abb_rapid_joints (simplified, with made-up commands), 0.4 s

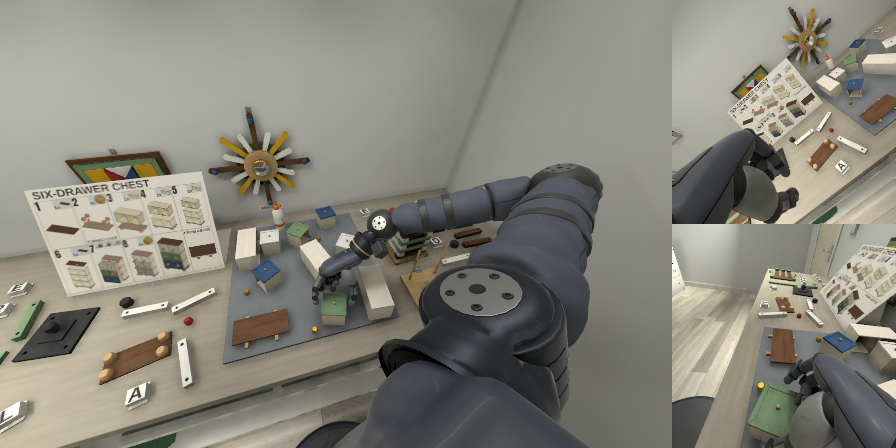R joints 59 95 -88 127 122 -37 -30, 314 -261 73, -30 36 -88, 75 66 2, 48, tips 15 4 124, 15 90 126, 7 44 74, -10 40 66, -21 39 60. L joints 133 74 -97 121 108 -76 17, 418 247 366, 1 0 -100, -82 57 -1, 6, tips 15 -32 124, 16 -62 125, 6 -44 74, -10 -40 66, -21 -39 60. Torso joints 702. Base. Head -46 42. Camera 109 -60 581, 52 -53 -66, -71 -70 0
T_ROB_R: MoveAbsJ [59.4,95.3,-88.0,126.6,122.4,-36.6,-29.5], v10, fine, tool0;
T_ROB_R: g_MoveTo 47.9;
T_ROB_R: Set_thumb [14.6,3.9,123.9];
T_ROB_R: Set_index [15.2,90.0,125.5];
T_ROB_R: Set_middle [6.6,43.6,74.1];
T_ROB_R: Set_ring [-9.6,39.8,66.2];
T_ROB_R: Set_little [-21.3,39.2,59.8];
T_ROB_L: MoveAbsJ [132.8,73.5,-97.4,121.5,107.9,-76.0,16.9], v10, fine, tool0;
T_ROB_L: g_MoveTo 6.3;
T_ROB_L: Set_thumb [15.2,-31.5,124.3];
T_ROB_L: Set_index [15.6,-61.9,125.2];
T_ROB_L: Set_middle [6.2,-43.7,74.2];
T_ROB_L: Set_ring [-10.1,-39.8,66.0];
T_ROB_L: Set_little [-21.2,-38.7,59.7];
Set_torso [702.2];
Set_base [0.0,0.0,0.0];
Set_head [-45.5,41.6];

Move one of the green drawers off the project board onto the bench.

T_ROB_R: MoveAbsJ [59.0,95.1,-88.3,126.8,122.1,-36.0,-29.6], v10, fine, tool0;
T_ROB_R: g_MoveTo 40.6;
T_ROB_R: Set_thumb [14.7,9.9,124.9];
T_ROB_R: Set_index [15.2,86.0,125.5];
T_ROB_R: Set_middle [6.6,43.6,74.2];
T_ROB_R: Set_little [-21.1,39.2,60.0];
T_ROB_L: g_MoveTo 6.4;
T_ROB_L: Set_thumb [15.1,-31.5,124.3];
T_ROB_L: Set_index [15.0,-62.6,124.8];
T_ROB_L: Set_middle [6.1,-43.6,74.1];
T_ROB_L: Set_ring [-10.2,-39.7,65.8];
T_ROB_L: Set_little [-20.9,-38.6,59.8];
